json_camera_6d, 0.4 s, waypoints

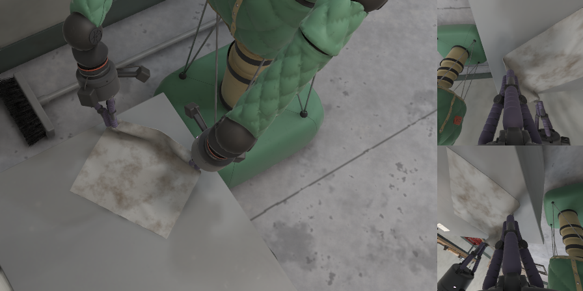R -235 -54 1507, 12 69 71, -66 -48 58, 4. L -48 37 1488, -33 25 91, -51 76 -39, 3. Camera 2252, 12 -42 -90
{"right": {"position": [-0.235, -0.054, 1.507], "rotation": [-0.745, 0.535, -0.398, -0.656, -0.482, 0.581], "gripper": 0.004}, "left": {"position": [-0.048, 0.037, 1.488], "rotation": [0.791, 0.598, 0.125, -0.515, 0.763, -0.391], "gripper": 0.003}}

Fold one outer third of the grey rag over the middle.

{"right": {"position": [-0.248, -0.031, 1.509], "rotation": [-0.902, 0.392, -0.180, -0.391, -0.568, 0.724], "gripper": 0.000}, "left": {"position": [-0.057, 0.063, 1.490], "rotation": [0.875, 0.361, 0.323, -0.290, 0.924, -0.249], "gripper": 0.000}}
